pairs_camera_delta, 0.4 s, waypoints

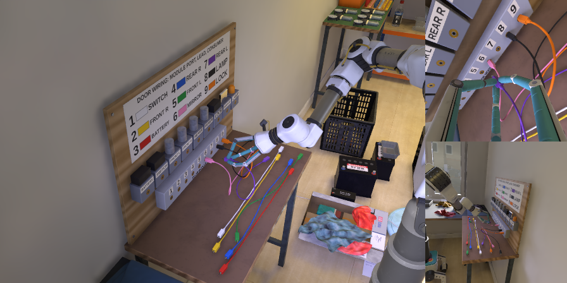R 66 64 1484, -73 38 57, 60 75 27, 6, tips 0 -5 197, 10 6 199, -10 6 199. Base. Camera 1025, 0 -82 -58

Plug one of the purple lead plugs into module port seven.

position x=-29 y=-15 z=+76 rotation rx=+0.4 ry=+6.7 rz=+5.3 grip=+10 thumb thumb_x=+0 thumb_y=+6 thumb_z=-2 index index_x=-29 index_y=-8 index_z=-13 middle middle_x=+31 middle_y=-8 middle_z=-14 | base forward=+0 left=+1 turn_left=+0.0
